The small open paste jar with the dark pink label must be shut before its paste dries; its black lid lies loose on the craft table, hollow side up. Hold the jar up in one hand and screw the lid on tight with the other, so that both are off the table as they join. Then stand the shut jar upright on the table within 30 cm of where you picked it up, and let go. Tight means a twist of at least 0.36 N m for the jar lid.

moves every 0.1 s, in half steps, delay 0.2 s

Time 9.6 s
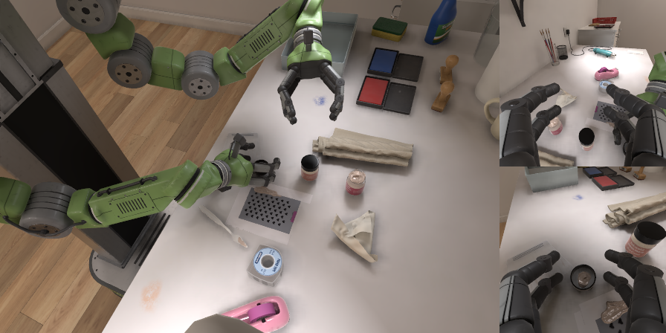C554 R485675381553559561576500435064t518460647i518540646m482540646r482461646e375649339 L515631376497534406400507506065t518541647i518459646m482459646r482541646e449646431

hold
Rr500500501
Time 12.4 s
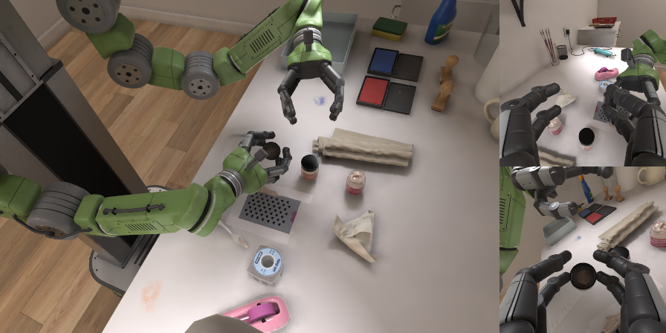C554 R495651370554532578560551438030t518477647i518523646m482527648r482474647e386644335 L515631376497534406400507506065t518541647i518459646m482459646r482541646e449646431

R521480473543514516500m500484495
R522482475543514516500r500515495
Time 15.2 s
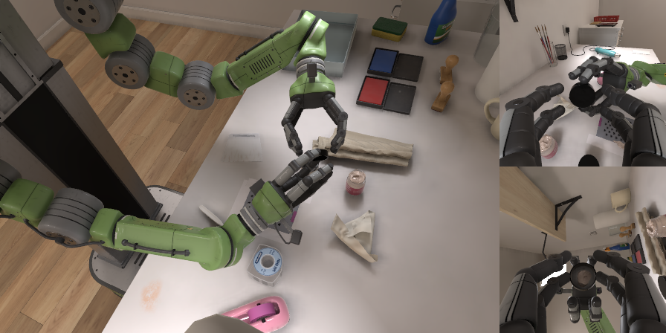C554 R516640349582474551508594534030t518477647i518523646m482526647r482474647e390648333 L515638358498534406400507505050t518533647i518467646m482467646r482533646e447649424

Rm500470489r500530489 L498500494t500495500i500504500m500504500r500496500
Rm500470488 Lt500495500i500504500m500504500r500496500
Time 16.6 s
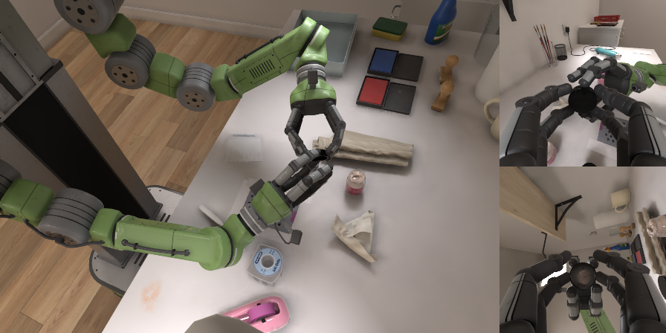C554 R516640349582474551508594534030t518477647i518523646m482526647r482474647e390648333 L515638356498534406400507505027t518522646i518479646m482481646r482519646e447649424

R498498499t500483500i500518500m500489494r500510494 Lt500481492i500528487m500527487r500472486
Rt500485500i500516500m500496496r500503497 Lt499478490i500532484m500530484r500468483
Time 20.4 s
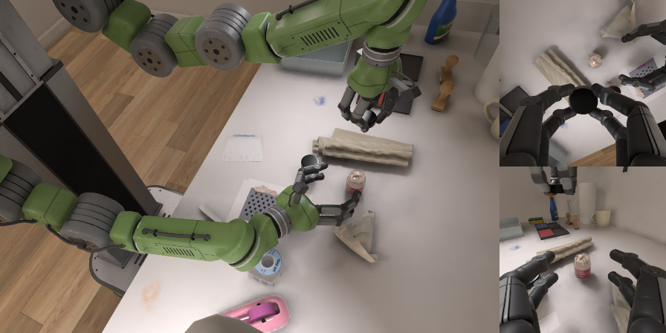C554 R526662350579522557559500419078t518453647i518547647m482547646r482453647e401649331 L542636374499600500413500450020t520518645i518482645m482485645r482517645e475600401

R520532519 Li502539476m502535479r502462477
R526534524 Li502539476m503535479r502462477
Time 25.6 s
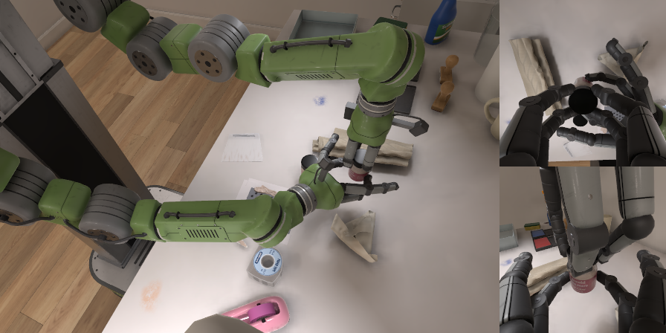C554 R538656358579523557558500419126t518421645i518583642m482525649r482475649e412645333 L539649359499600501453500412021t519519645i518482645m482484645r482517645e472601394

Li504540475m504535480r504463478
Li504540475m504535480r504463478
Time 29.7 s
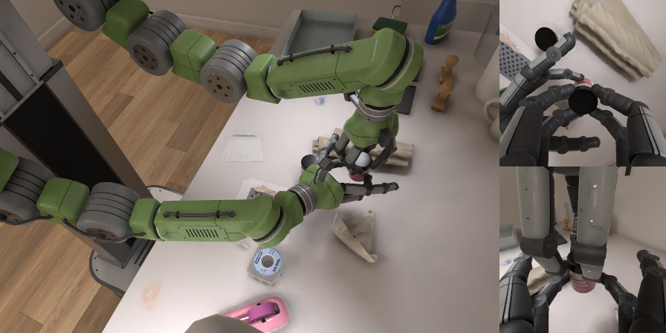C554 R538656358579523557558500419126t518421645i518583642m482526650r482475649e412643333 L539651358499600500599501516020t519518645i518482645m482484645r482517645e475614392

L494498502500544500500i504540475m505535480r505463479
Li504540475m505535480r505463478
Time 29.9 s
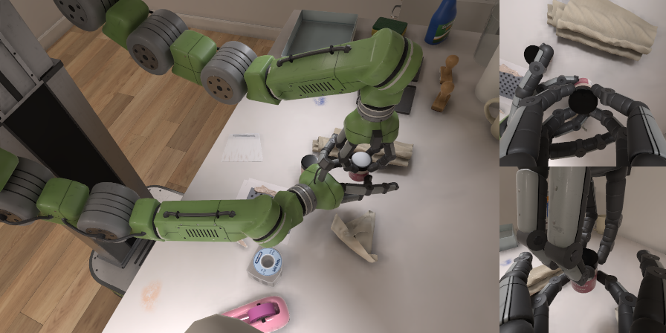C554 R538656358579523557558500419126t518421645i518583642m482526650r482475649e412643333 L539651358499600500600501491020t519518645i518482645m482484645r482517645e475614392

Li504540475m505535480r505463478
Li504540475m505535480r505463478
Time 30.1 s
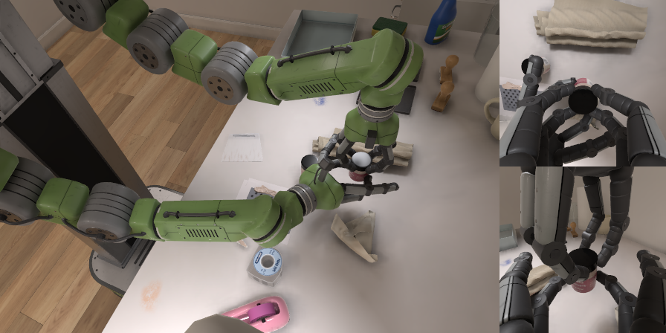C554 R538656358579523557558500419126t518421645i518583642m482525649r482474650e411643333 L539652358499600501596501474020t519518645i518482645m482484645r482517645e475614392

Rt500506502i500490505m500493498r500509497 Li504540475m505535480r505463478
R496500501t500512502i500484505 Li505540475m505535480r505463478
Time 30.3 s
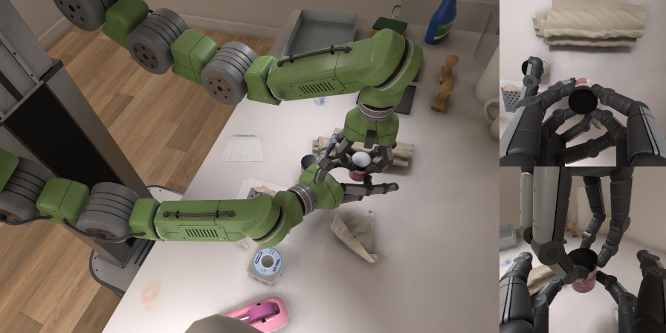C554 R538656358579523556558500418126t518421645i518583642m482525649r482474650e411643333 L539652358499600501596501473020t519518645i518482645m482484645r482517645e475615392

R496502501499498498500t500516501i500480504 Li505540474m505535480r505463478
R496508499t500514500i500487501m500493498 Li505540475m505535480r505463479
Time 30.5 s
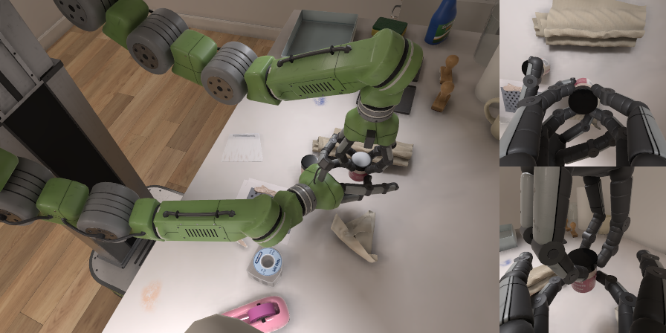C554 R538656358579523556558500418126t518424646i518579645m482525649r482474650e411643333 L539652358499600501596501473020t519518645i518482645m482484645r482517645e475615392

R496516499t500514499i500490499m500494498 L496496501498502499500i505540475m505535480r505463479
R495526497t500515499i500490499 Li505540475m505535480r505463479
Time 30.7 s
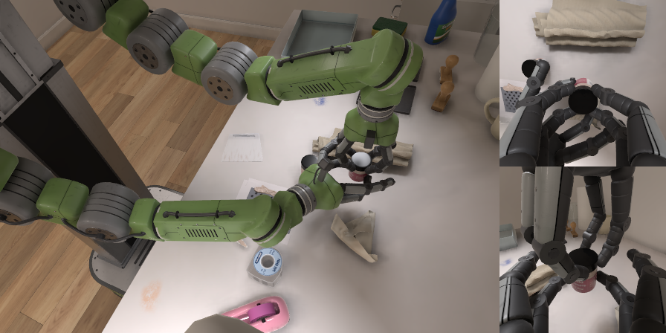C554 R538656358579522557558500419114t518435647i518565648m482526649r482474649e411644333 L539652358499600501596501473020t519518645i518482645m482484645r482517645e475615392

R493536498t500516499i500490499m500495498r500509497 Li505540475m505535480r505463479
R493534498t500516500i500489500m500496498r500508497 Li505540475m505535480r505463479
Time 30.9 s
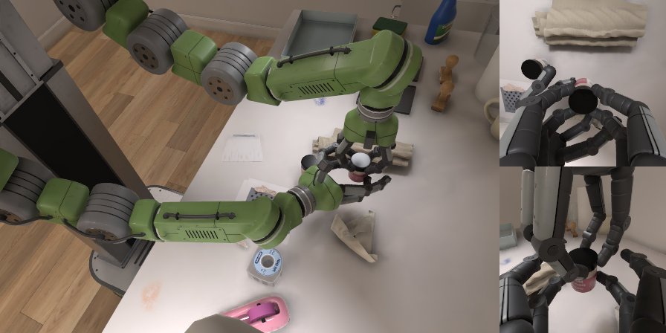C554 R538658358579522557558500419100t518444647i518560647m482526648r482474649e411644332 L539652358499600500596501473020t519519645i518482645m482484645r482517645e475616392

R495532497i500488500r500507497 Li505540475m505535480r505463479
R497512497i500487500r500502499 Li505540475m505535480r505463479
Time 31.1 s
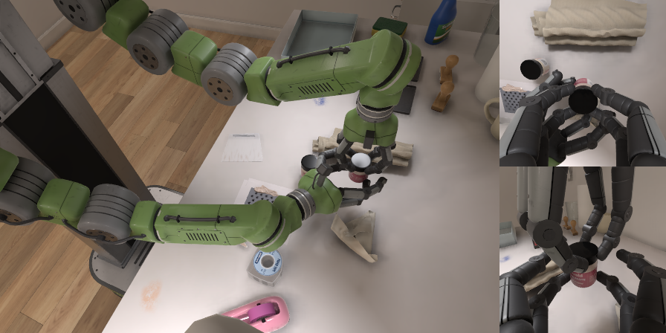C554 R537662357579522557559500419083t518455646i518553646m482526648r482477648e411646332 L539652358499600500596500472020t519518645i518482645m482484645r482517645e475615392

Rt500504500i500489500m500508500r500492500 Li505540475m505535480r505463479
Rt500501500m500514500r500481500 Li505540475m505535480r505463479
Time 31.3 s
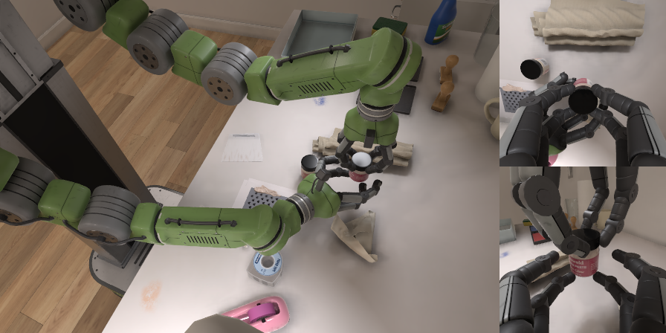C554 R537665357579522557559500419068t518462647i518546647m482523646r482482646e411646332 L539651358500600500596500472020t519518645i518482645m482484645r482517645e475615392

Rm500513500 Li505540475m505535480r505463479
R498498501m500508500 Li505540475m505535480r505463479
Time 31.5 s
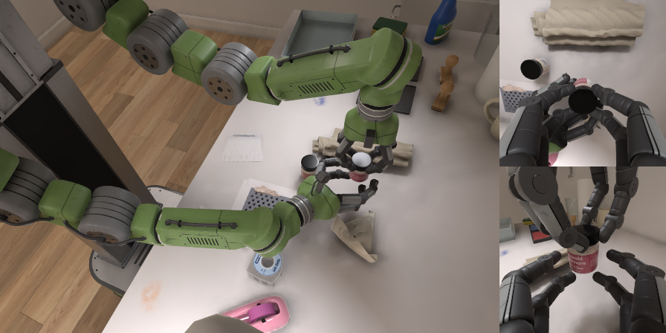C554 R537665357579522557559500419060t518464647i518539646m482526646r482478646e411646332 L539652358499600500596500472020t519518645i518482645m482484645r482517645e475615392

Li505540475m505535480r505463479
Rt500504500i500496500m500495500r500505500 Li505540475m505535480r505463479
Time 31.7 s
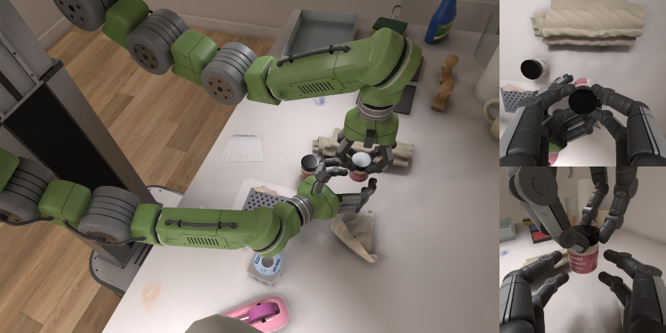C554 R537665357579522557559500419058t518463647i518537647m482535646r482466646e411646332 L539652358499600500596500472020t519518645i518482645m482484645r482517645e475615392

Rt500510500i500491500m500489500r500512500 Li505540475m505535480r505463479
R496498499t500512500i500488500m500488500r500512500 Li505540475m505535480r505463479
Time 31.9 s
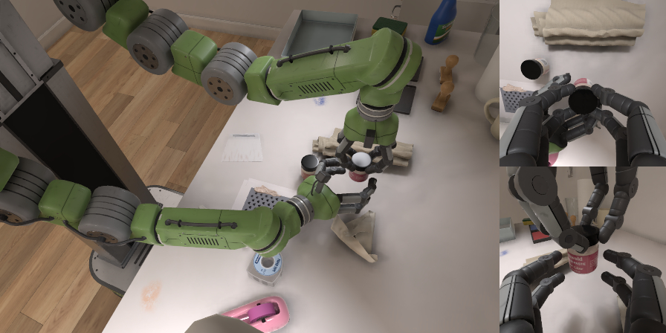C554 R537665357579522557559500419058t518463647i518537647m482536646r482463646e411646332 L539652358499600500596501472020t519518645i518482645m482484645r482517645e475615392

Rt500512500i500488500m500488500r500512500 Li505540475m505535480r505463479
Rt500512500i500488500m500488500r500512500 Li505540475m505535480r505463479
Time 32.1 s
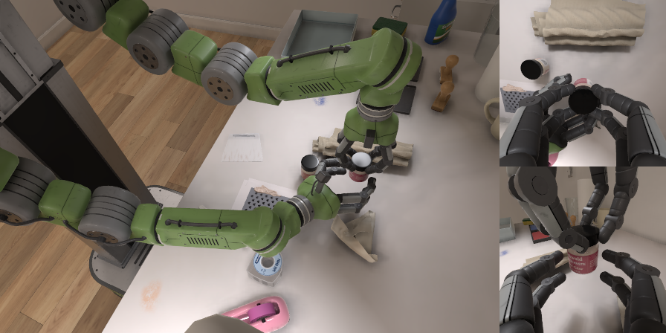C554 R537665357579522557559500419046t518470647i518532647m482530647r482470646e411646332 L539652358499600500596501472020t519518645i518482645m482484645r482517645e475615392

Rt500502499i500496499m500497499r500502499 Li505540475m505535480r505463479
Rt500514494i500478492m500483493r500517493 Li505540475m505535480r505463479
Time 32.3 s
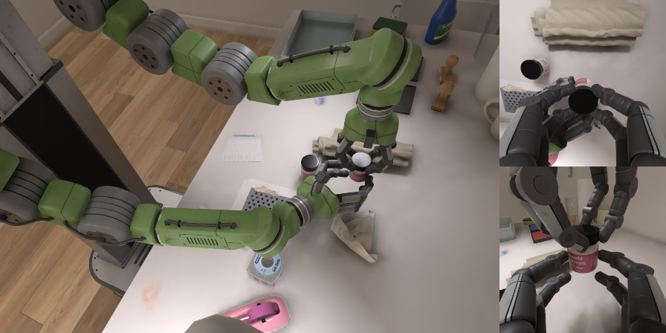C554 R537665357579522557559500419036t518475647i518527647m482523647r482477646e410646332 L539652358499600500596501472020t519519645i518482645m482484645r482517645e475615392

Rt500525488i500462482m500470484r500530484 Li505540475m505535480r505463479
Rt500531484i500456476m500466479r500534479 Li505540475m505535480r505463479
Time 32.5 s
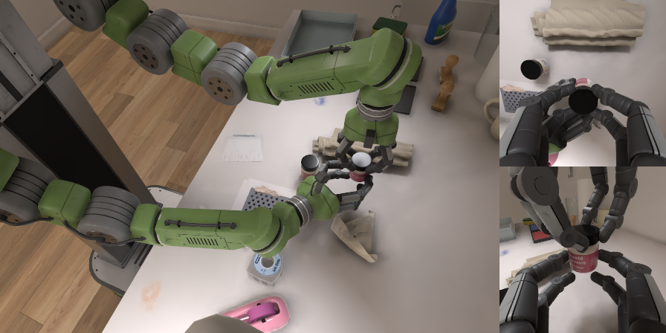C554 R537665357579522557559500419036t518475647i518527647m482519646r482481646e410646332 L539652358499600500596500472020t519518645i518482645m482484645r482517645e475615392

Rt500530485i500457477m500478487r500522487 Li505540475m505535480r505463479
Rt500533484i500454475m500477486r500523486 Li505540474m505535480r505463479
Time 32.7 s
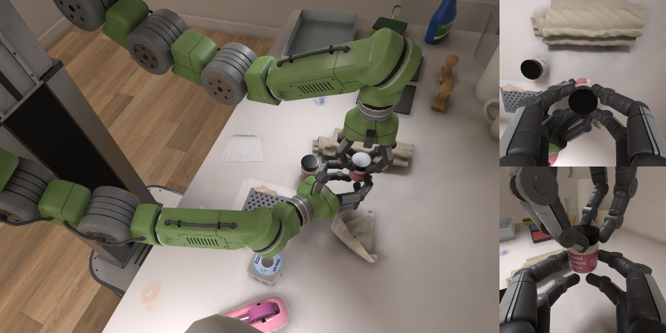C554 R537665357579522557559500419033t518476646i518526646m482505640r482495640e410646332 L539652358499600500596500472020t519518645i518482645m482484645r482517645e475615392

Rt500532485m500477487r500523487 Li505540474m505535480r505463479
Li505540475m506535480r505463479
Li505540475m506535480r505463479
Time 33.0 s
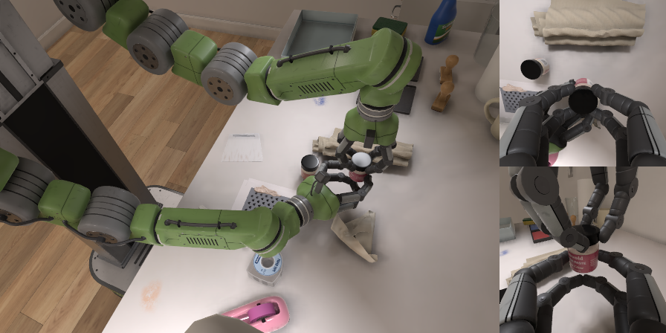C554 R537665357579522557559500419032t518477646i518526646m482505640r482495640e410646332 L539652358499600500596500472020t519519645i518482645m482484645r482517645e475615392

L496498501500504500500i505540475m506535480r505463479
L496498501500514500500i505540475m506535480r505463479
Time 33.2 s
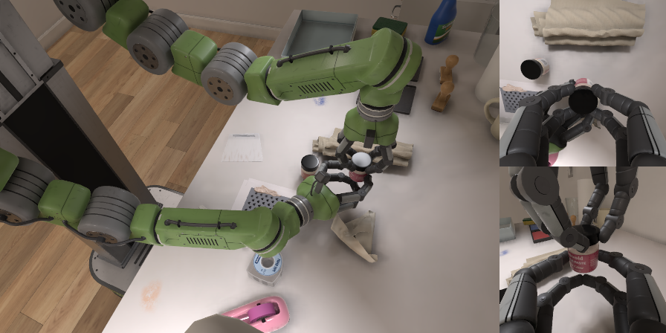C554 R537665357579522557559500419032t518477646i518526646m482505640r482495640e410646332 L539652358499600500596500472020t519519645i518482645m482484645r482517645e475615392

L494496502500524500500i505540475m506535480r506463479
L494496502500538500500t497473485i505540475m506535480r506463479
